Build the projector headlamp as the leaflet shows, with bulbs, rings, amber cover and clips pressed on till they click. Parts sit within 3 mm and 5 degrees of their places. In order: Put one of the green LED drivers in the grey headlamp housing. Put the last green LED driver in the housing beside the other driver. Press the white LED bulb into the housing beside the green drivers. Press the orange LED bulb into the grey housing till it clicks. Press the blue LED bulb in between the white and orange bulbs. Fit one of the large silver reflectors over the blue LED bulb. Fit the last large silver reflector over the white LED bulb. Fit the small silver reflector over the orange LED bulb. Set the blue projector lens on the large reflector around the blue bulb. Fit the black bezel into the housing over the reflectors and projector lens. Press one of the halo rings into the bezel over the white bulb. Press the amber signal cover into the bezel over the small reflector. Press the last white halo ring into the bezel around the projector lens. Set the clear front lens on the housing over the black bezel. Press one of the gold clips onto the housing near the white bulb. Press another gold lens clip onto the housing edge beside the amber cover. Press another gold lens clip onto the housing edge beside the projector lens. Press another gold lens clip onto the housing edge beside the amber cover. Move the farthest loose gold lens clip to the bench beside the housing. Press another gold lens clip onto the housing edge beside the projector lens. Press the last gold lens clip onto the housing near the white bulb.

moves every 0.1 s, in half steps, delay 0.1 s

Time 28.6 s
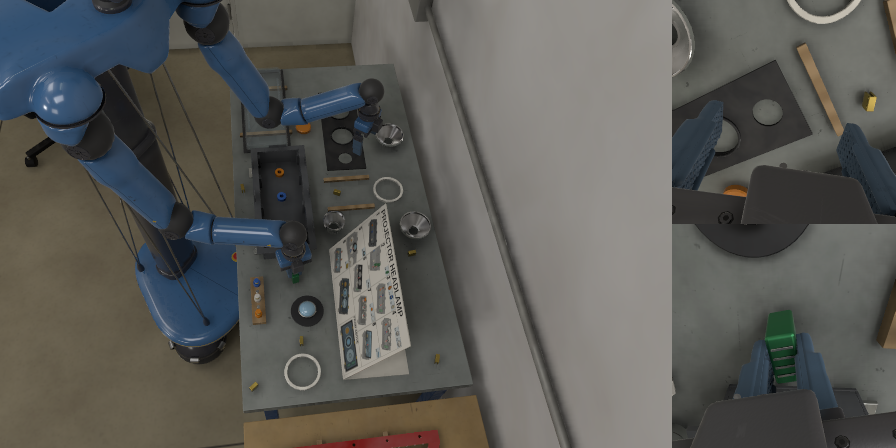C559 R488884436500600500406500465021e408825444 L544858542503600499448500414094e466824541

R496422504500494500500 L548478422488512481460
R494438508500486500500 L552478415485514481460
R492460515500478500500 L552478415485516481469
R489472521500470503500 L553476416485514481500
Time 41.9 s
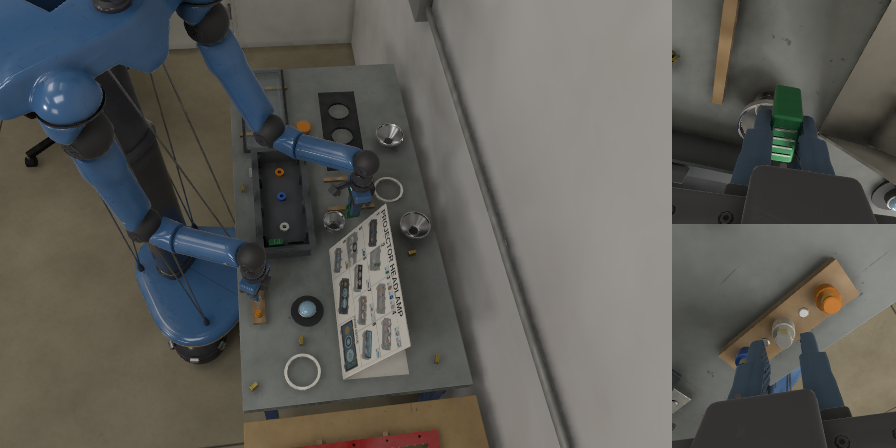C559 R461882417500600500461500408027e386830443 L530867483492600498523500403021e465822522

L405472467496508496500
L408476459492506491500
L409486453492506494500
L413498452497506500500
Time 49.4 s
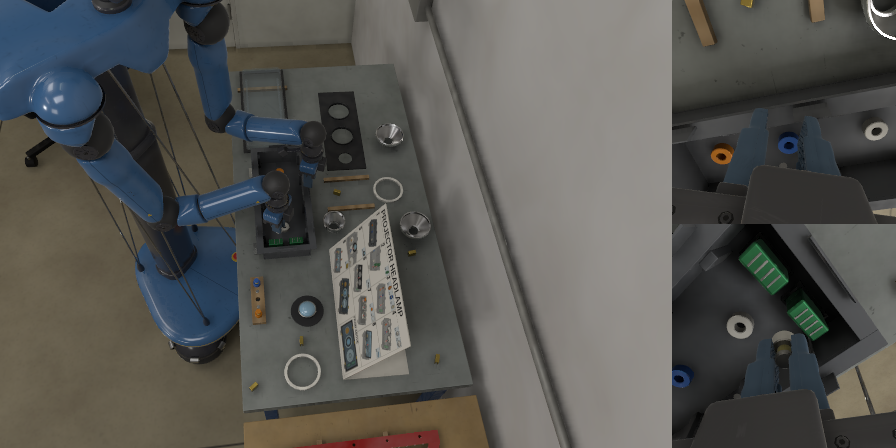C559 R476873470500600500461500408013e398828451 L499870514498600499472499404027e428831541

R516552556 L516508574502518496500
R510538532 L511506547501512499500
R502518511 L505504520
hold
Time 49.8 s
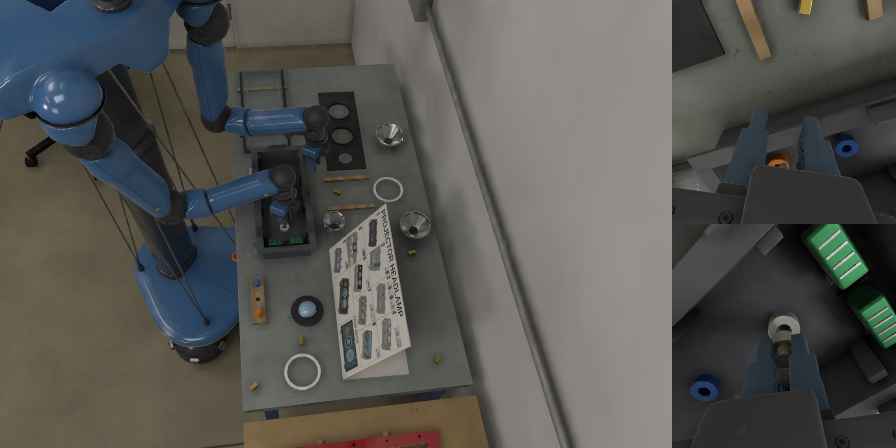C559 R479883481500600500461500408013e403826455 L502871528500600499461499408027e425830541

L500500500501500499500
hold
R500502500
R499504499
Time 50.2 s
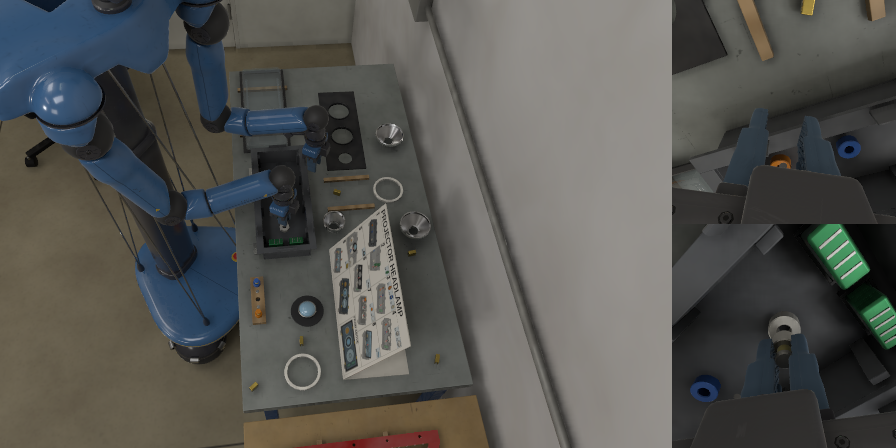C559 R479883481500600500461500408013e403826455 L502872528500600500461500408027e425830541

R499506499
R499508499
R500508500
R500508500
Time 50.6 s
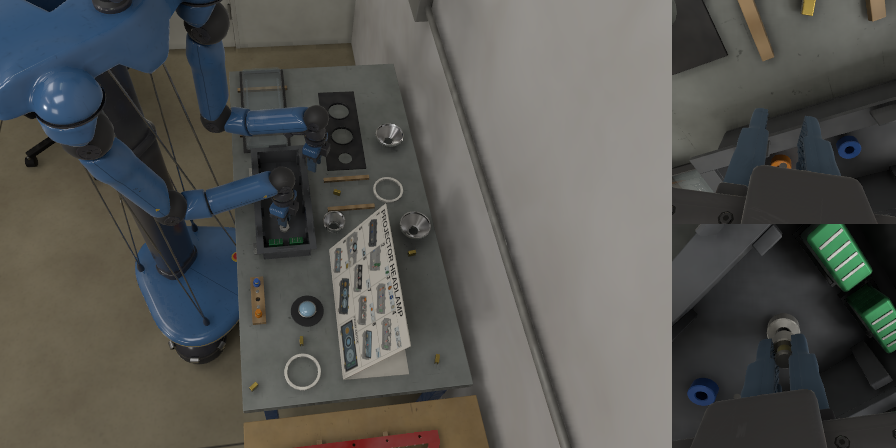C559 R478884480500600500461500408013e402826455 L502872528500600500461500408027e425830541

R500508500
R500508500
R500508500
R500508500
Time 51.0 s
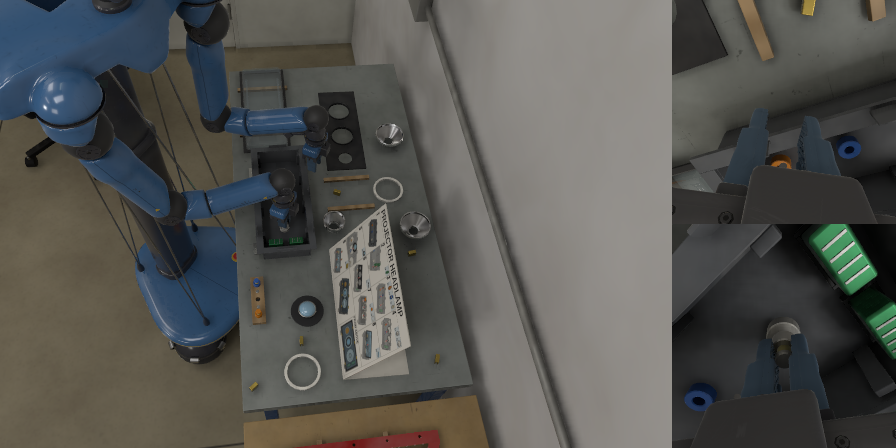C559 R478886480500600500461500408013e403826455 L502872528500600500461500408027e425830541

R500506500
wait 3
R499502499
R497506500
R497510500
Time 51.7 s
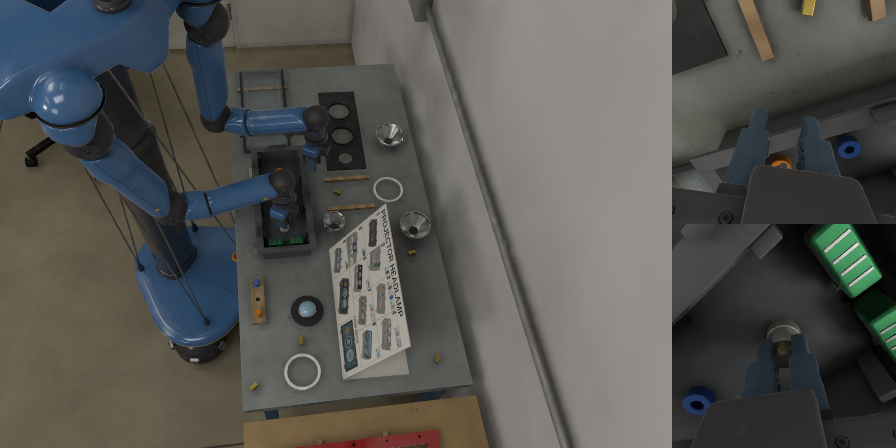C559 R479888480500600500461500408013e403826455 L502872528500600500461500408027e425830541

R496516498
R496520498
R494524497
R494530497
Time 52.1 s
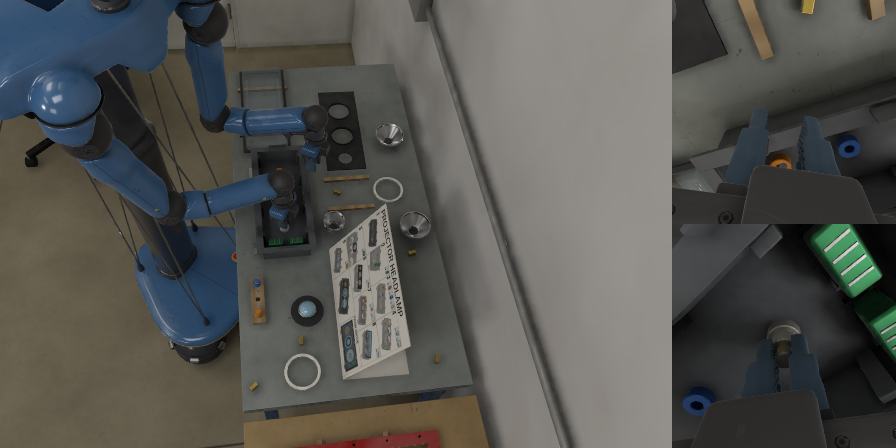C559 R478888480501600500461501408013e402826455 L501871528500600500461500408027e425830541

R493532495
R493538495
R492542494
R501502499499500501500
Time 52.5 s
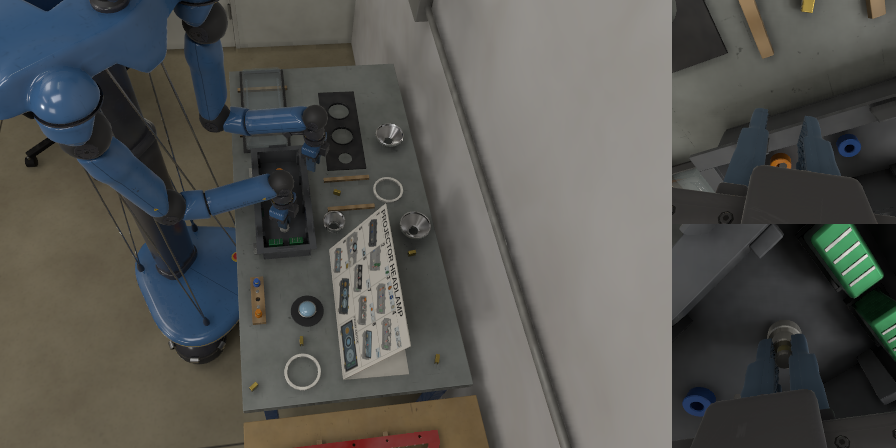C559 R479888481502600501461501408013e402826455 L501871528501600500461500408027e425830541

hold
R500502500500500503500 L504500499
hold
hold
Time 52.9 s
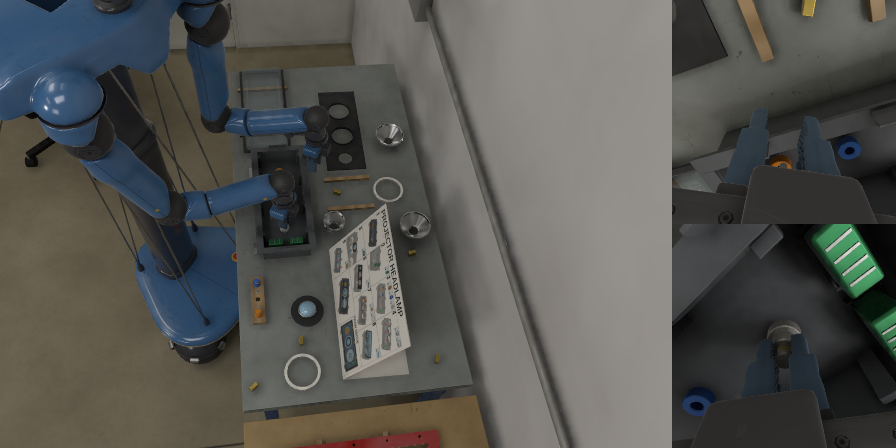C559 R479888481501600500461501408013e402827455 L502872528500600500461500408027e425830541

hold
R499500499499500501510
hold
hold
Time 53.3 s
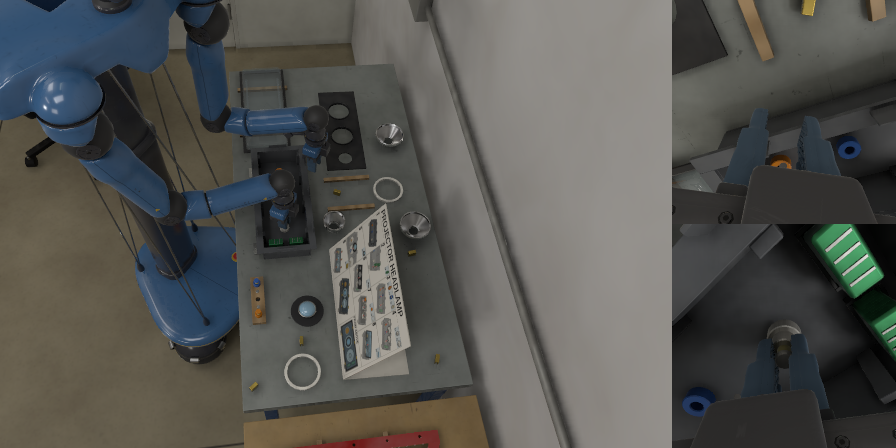C559 R479888481500600500461500408013e402826455 L502872528500600500461500408027e425830541

hold
hold
hold
R500494500 L497500494
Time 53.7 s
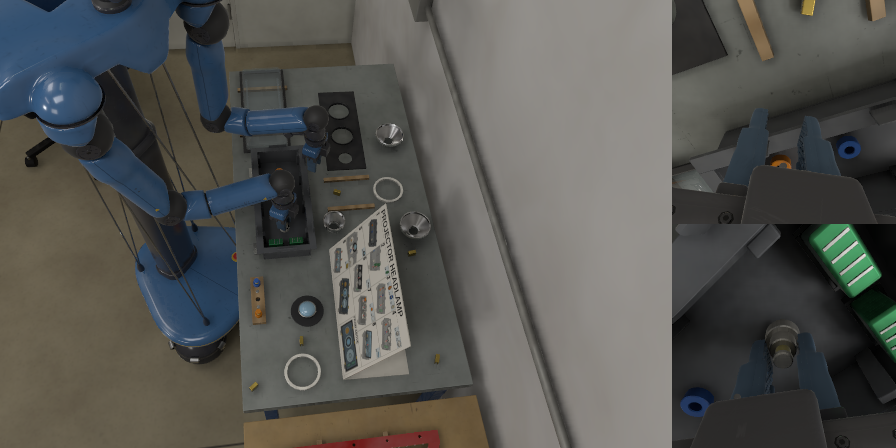C559 R478888480500600500461500408023e402826455 L502872528500600500461500408027e425830541

R499470499 L491498473
R496446496500500500506 L484494447
R488440481 L474494421
R478448461500502500500 L468496405
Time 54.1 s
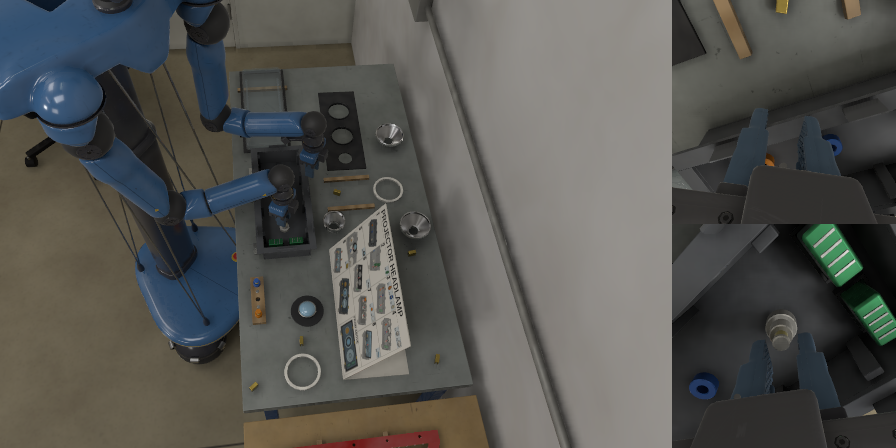C559 R477878479500600500461500408023e401827454 L498871517500600500461500408027e425830542

R463460436500504500500 L468498399
R453470416500504500500 L468498397
R445482407500506503500 L467500398
R441494405500506503500 L467502398
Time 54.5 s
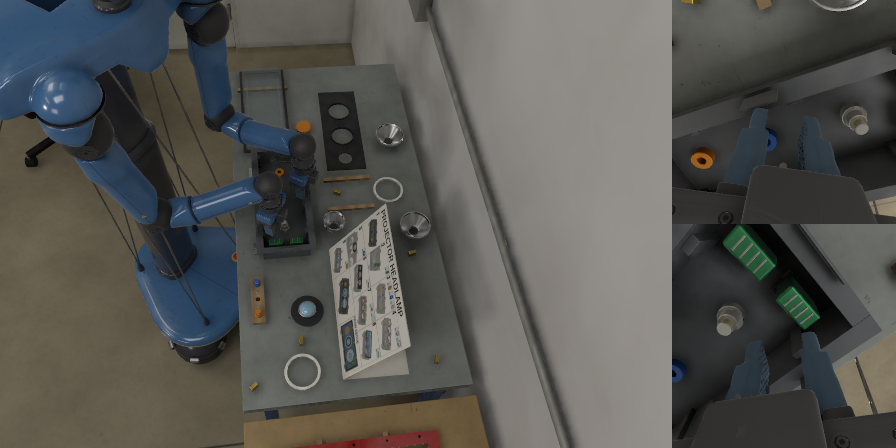C559 R468871462500600500458500409029e390829449 L491871495501600500461501408027e429831542

R441500405500504500500 L469504398499500501500
R439502407497504500500 L469504398
R436502409499506501500 L467504398
R433502409499506501500 L467504398
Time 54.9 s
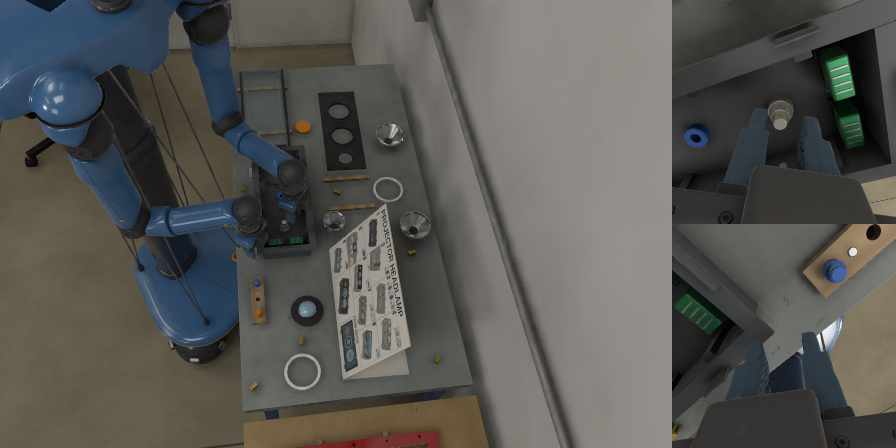C559 R454871442500600501454501411029e377831447 L484872472501600500461501408027e436830534

R433502409499504501500 L469504398
R432502410499504501500 L469504398
R430502412499506501500 L469506398
R429502413497506500500 L469508398
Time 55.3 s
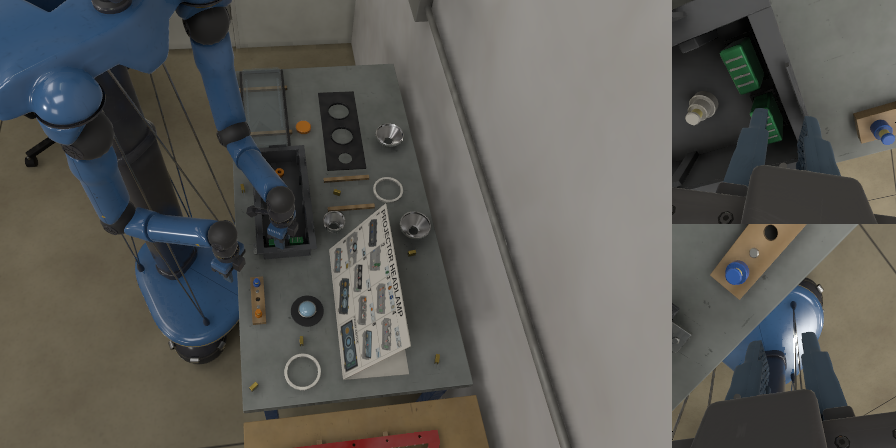C559 R440871422500600501451501413029e367830451 L477873450501600500461500408027e441828520

R428502415497506500500 L468512399501500501500
R425502414 L468516399
R423502416499504501500 L471520400499500501500
R423502416499506501500 L471520400
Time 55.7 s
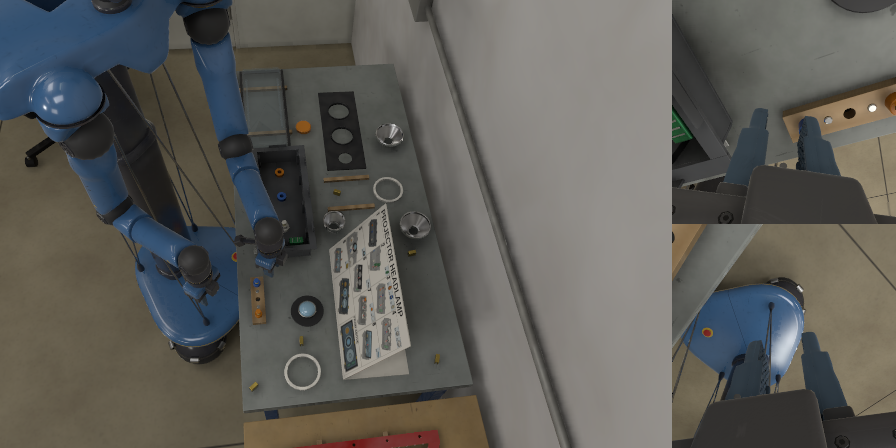C559 R423871404501600500448501415029e366829457 L470877428500600501461501408027e444821503

R423502419499506501500 L469520401
R422502420499504501500 L472520407
R417502421499504501500 L477516421
R420502427499506501500 L483510443
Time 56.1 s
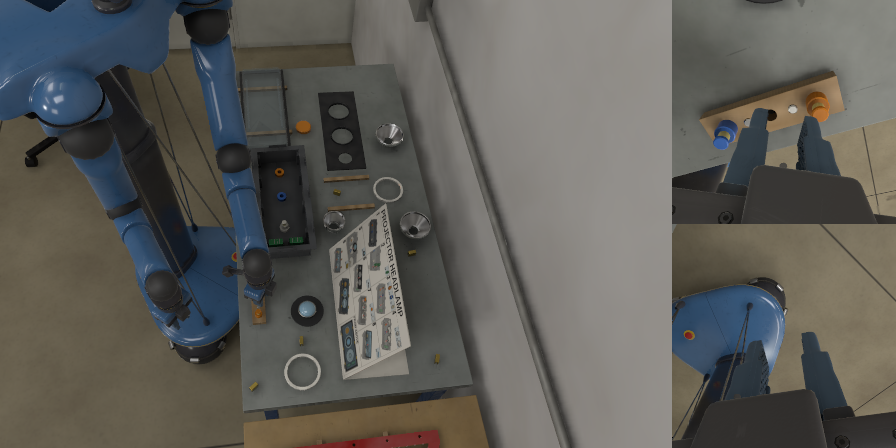C559 R409872389501600500445501416029e370830458 L464881410500600501460501408027e445813488

R433500439 L493504471
R451500455499502501500
R473500476 L501500501
hold
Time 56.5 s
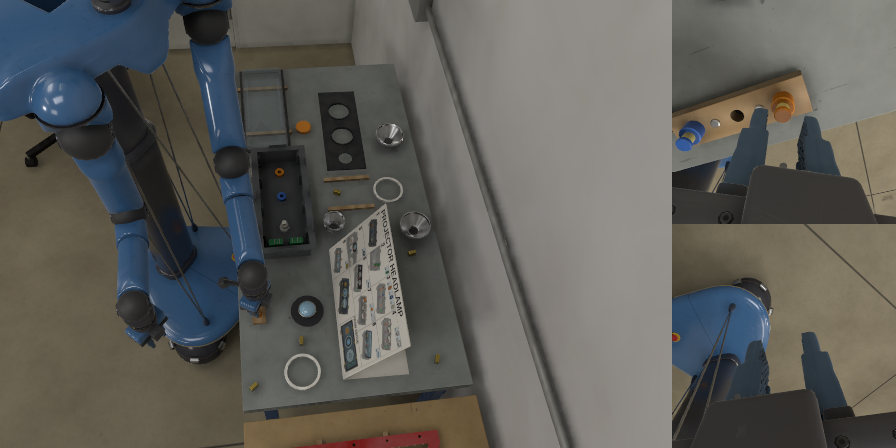C559 R396872377501600500443501418029e375830453 L463882404500600500460500408027e445807480

hold
hold
hold
hold
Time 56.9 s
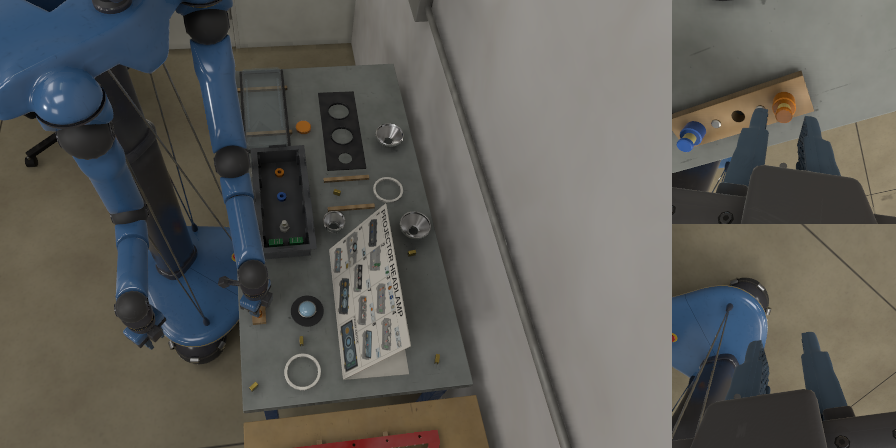C559 R395872377500600500443500418029e375830452 L463882404500600500460500408027e445807480

L500500500
R501502501
L501500499
hold
hold
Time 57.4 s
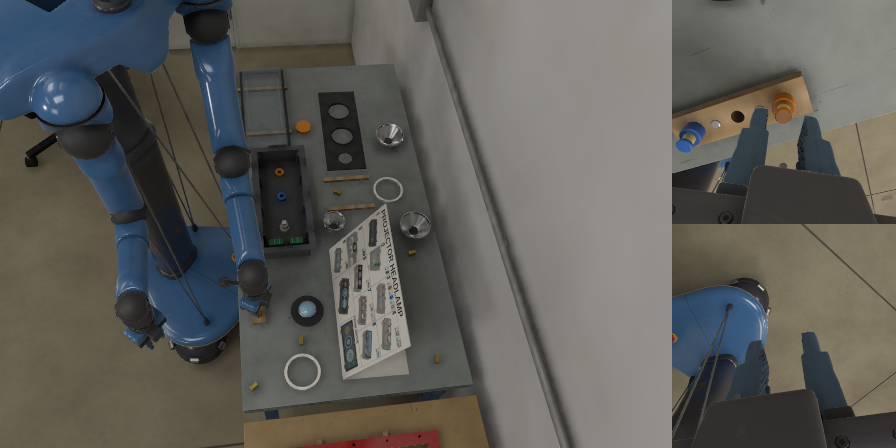C559 R395872377500600500443500418029e375830452 L463882404500600500460500408027e445806480

L500502500
L500512500
R500498500 L501524501
L501530501
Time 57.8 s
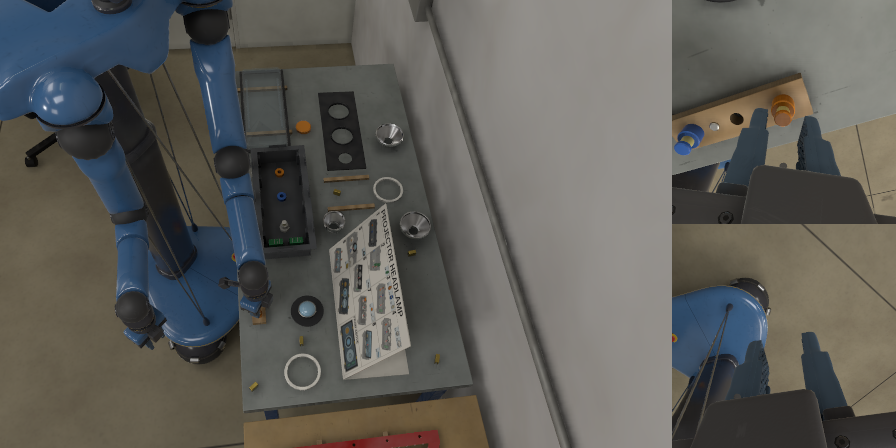C559 R395872377500600500443500418029e375830452 L463883404500600500460500408027e445806480

L501530501
L500518500
R500500500
hold
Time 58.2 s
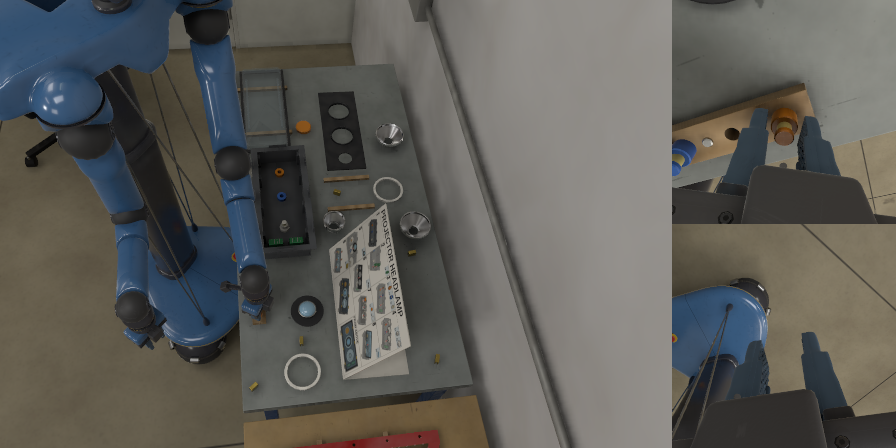C559 R396872377500600500443500418029e375830452 L463889404500600500460500408027e446804477

L499498501500500500473
hold
L500500500
hold
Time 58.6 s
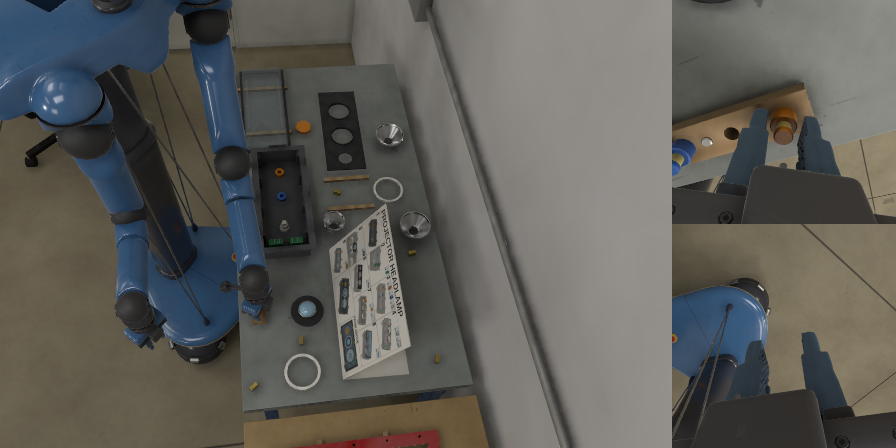C559 R396872377500600500443500418029e375830452 L463889404500600500460500408027e446804478

hold
hold
hold
hold
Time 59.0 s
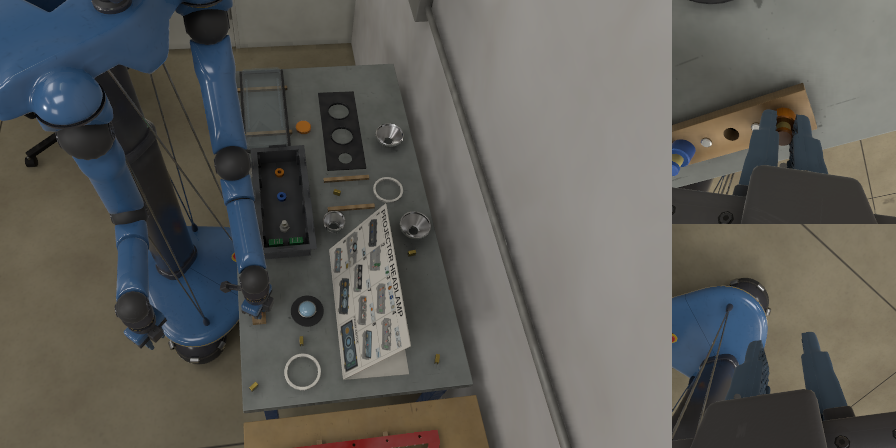C559 R396872377500600500443500418029e375830452 L463889404500600500460500408013e446804477

L500474503
L501450507
L502448523
L502454541500502500500
